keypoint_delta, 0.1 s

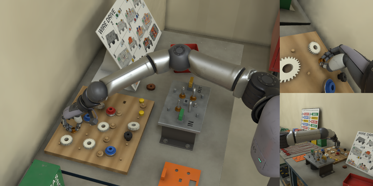R -231 1040 883, 0 100 0, -100 0 8, 9, tips 12 29 104, 19 50 105, 5 50 104, -8 34 51. Base. Camera 1075, 0 70 71, 100 -1 0

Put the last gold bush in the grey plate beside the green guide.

R500500500491499501508499499t501506499i499497499m500498499r500500498 B500500500
